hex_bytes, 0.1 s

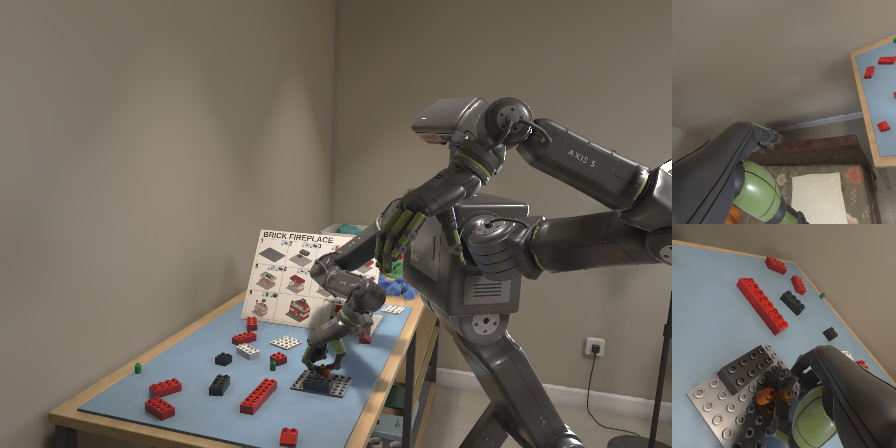R -17 583 1207, -3 100 2, -100 -3 -7, 4, tips 18 33 106, 19 59 108, 6 45 63, -10 43 56, -22 42 51. L 128 182 740, 0 100 0, 97 0 23, 96, tips 15 12 123, 21 -106 124, 4 -106 125, -13 -107 122, -28 -104 102. Base. Camera 1410, 1 18 98, 100 -3 0

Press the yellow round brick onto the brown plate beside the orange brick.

7FB8057FB800800800FFF80580D7FA800800800800800800800800800800800800800800800800800800000800800800800800800800800800800800800800800800800800800
